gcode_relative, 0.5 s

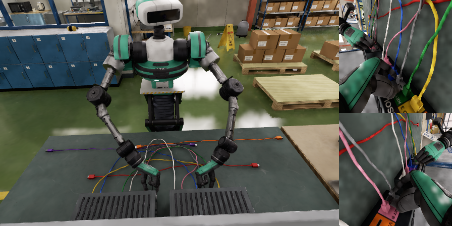R 631 -54 47, 70 2 -72, -15 98 -13, 6, tips 20 34 124, 16 63 126, 7 45 62, -10 44 55, -23 43 51. L 637 181 49, 71 -1 -71, 18 97 17, 3, tips 23 -36 123, 15 -64 126, 7 -45 63, -10 -43 56, -22 -42 51. Base. Camera 1079 38 795, -81 0 -59, 2 100 -3

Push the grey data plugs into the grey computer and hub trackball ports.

T1 G91 G1 X-14.3 Y-0.6 Z6.7 A4.8 B0.4 C-5.8 S8.1
T1 M100 (thumb) 0.2 -1.1 -0.1
T2 G91 G1 X-9.6 Y0.3 Z4.2 A-4.2 B0.0 C4.7 S10.4
T2 M100 (thumb) -2.2 5.1 0.0
T2 M100 (index) -1.0 -2.0 -0.5
T2 M100 (middle) 0.1 1.1 2.0
T2 M100 (little) -0.2 0.5 1.0
